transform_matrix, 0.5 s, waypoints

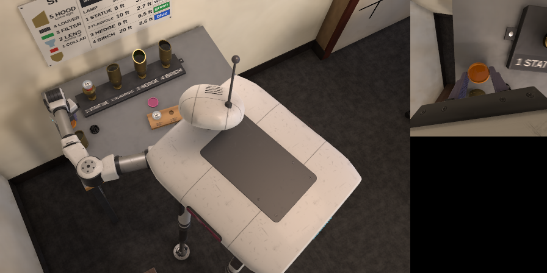R 769 210 40, 0 0 -100, 4 -100 0, 47. Base. Camera -163 439 1719, 25 -32 -91, -72 -69 5
matrix: 0.999 0.042 -0.002 0.769 0.042 -0.999 -0.005 0.210 -0.003 0.005 -1.000 0.040; gripper: 0.047
base: 0.000 0.000 0.000

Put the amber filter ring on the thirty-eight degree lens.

matrix: 0.999 -0.033 -0.009 0.781 -0.033 -0.999 0.000 0.169 -0.009 0.001 -1.000 0.151; gripper: 0.042
